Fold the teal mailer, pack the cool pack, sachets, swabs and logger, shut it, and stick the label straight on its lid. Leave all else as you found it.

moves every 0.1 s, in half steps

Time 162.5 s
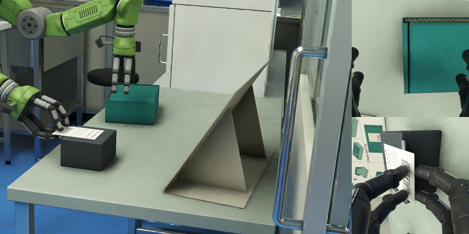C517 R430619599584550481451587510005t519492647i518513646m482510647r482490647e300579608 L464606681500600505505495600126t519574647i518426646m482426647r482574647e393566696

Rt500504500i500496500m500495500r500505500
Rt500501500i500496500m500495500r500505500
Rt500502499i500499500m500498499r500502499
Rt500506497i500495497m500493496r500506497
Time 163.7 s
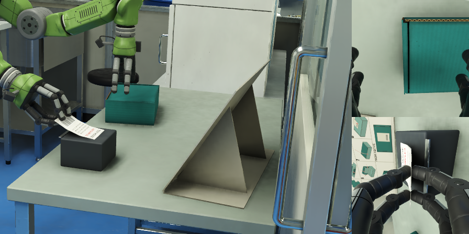C517 R432610599584550481451587510000t519496646i518507645m482506646r482494646e302579609 L464606681500600505505495600126t519574647i518426646m482426647r482574647e393566696

R514452499
R512442501
R511442519500498500500
R515446545500494500500
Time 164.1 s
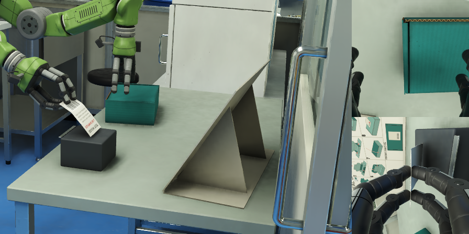C517 R435599600585550481451587510000t519496646i518507645m482506646r482494646e306580608 L464606681500600505505495600126t519574647i518426646m482426647r482574647e393566696

R521452567500492500500
R525456578502492500500
R528460584502492500500
R528462584500490500500
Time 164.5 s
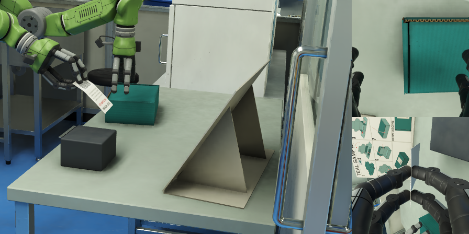C517 R441589616585550486450586508000t519496646i518507645m482506646r482494646e317581605 L464606681500600505505495600126t519574647i518426646m482426647r482574647e393566696

R526460586500490500500
R526460586500490500500
R526460586500490500500
R526460584500490500500i500492497m500489495r500513494
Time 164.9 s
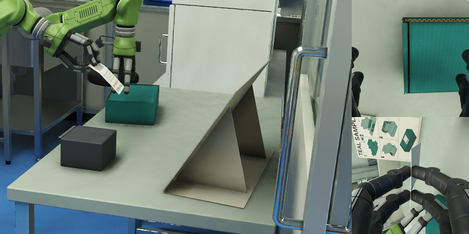C517 R447581635586550492450586504000t519496646i518507645m482506646r482494646e331582608 L464606681500600505505495600126t519574647i518426646m482426647r482574647e393566696

R521468565500492500500
R508484532
hold
R496500496502498500500
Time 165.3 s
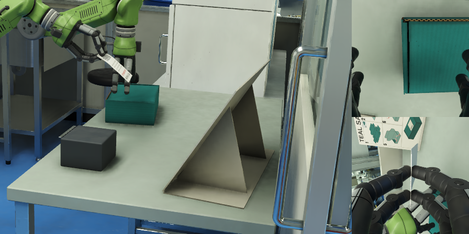C517 R450577644586550495450586502000t519496646i518508645m482506646r482494646e337581612 L464606681500600505505495600126t519574647i518426646m482426647r482574647e393566696

R498498496
hold
hold
R498500500
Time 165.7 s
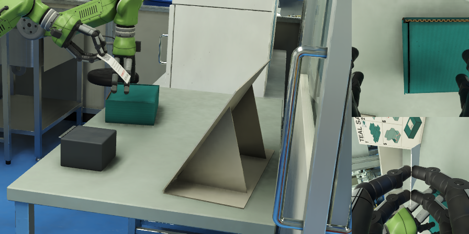C517 R450577643586550496450586503000t519496646i518508645m482506646r482494646e337581612 L464606681500600505505495600126t519574647i518426646m482426647r482574647e393566696

hold
R498500498
hold
hold
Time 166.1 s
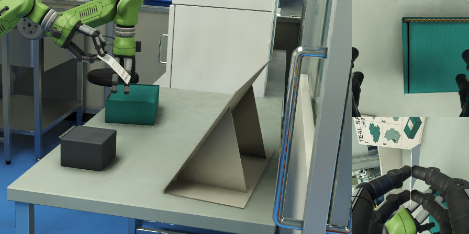C517 R450577643586550496450586503000t519496646i518508645m482506646r482494646e337581611 L464606681500600505505495600126t519574647i518426646m482426647r482574647e393566696

hold
B500503500
B500511500
B501522500
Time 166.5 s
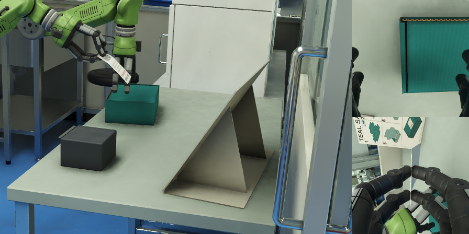C517 R451577645586550496450586503000t519496646i518508645m482506646r482494646e337581613 L465606683500600505505495600126t519574647i518426646m482426647r482574647e393566698

B502533501
B502543501
B502551501
B502556501
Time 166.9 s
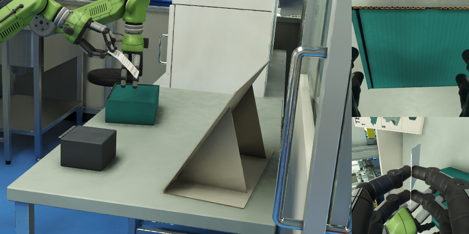C517 R456577665586550496450586502000t519496646i518508645m482506646r482494646e342581630 L470606703500600505505495600126t519574647i518426646m482426647r482574647e398566715

B502558502
B502558502
B502555501
B502551501
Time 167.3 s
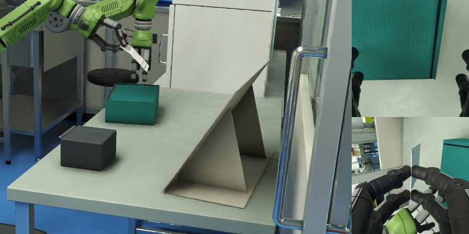C517 R462577690586550496450586502000t519496646i518508645m482506646r482494646e349581654 L476606728500600505504495600126t519574647i518426646m482426647r482574647e404566740

B502544501
B502535501
B501525500
B500513500
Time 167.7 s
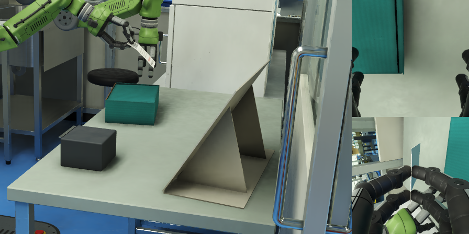C517 R466577704586550496450586502000t519496646i518508645m482506646r482494646e353581670 L480606742500600504504496600126t519574647i518426646m482426647r482574647e408566755

Ri500492497r500514493
hold
hold
hold
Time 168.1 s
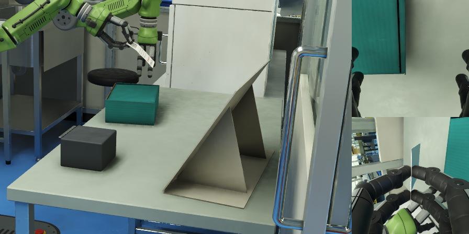C517 R465577702586550497450586502000t519496646i518508645m482506646r482494646e353581670 L479606740500600505504495600126t519574647i518426646m482426647r482574647e408566756

hold
hold
hold
hold
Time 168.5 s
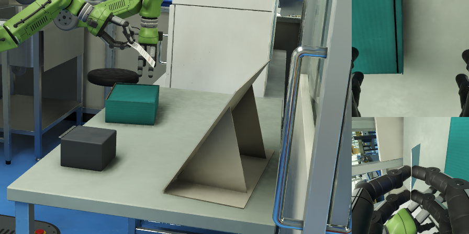C517 R466577704586550497450586502000t519496646i518508645m482506646r482494646e353581671 L480606742500600505504495600126t519574647i518426646m482426647r482574647e408566756

hold
R494530498
R490562501
R488574501
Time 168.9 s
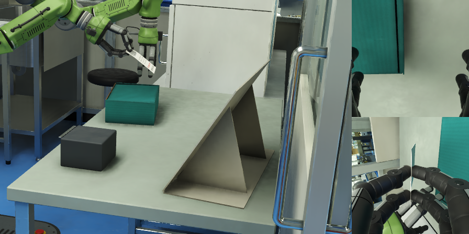C517 R465585704586550497450586502000t519496646i518508645m482506646r482494646e350582669 L479606741500600505504495600126t519574647i518426646m482426647r482574647e408566756

R488574501
R488574501
R490572501500500498500
R490560501
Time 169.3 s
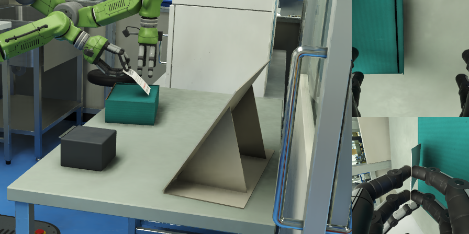C517 R463601704587550496450587502000t519496646i518508645m482506646r482494646e345584666 L479606741500600505504495600126t519574647i518426646m482426647r482574647e408566756

R490546501
R488536501
R486532501
R484530501m500490496
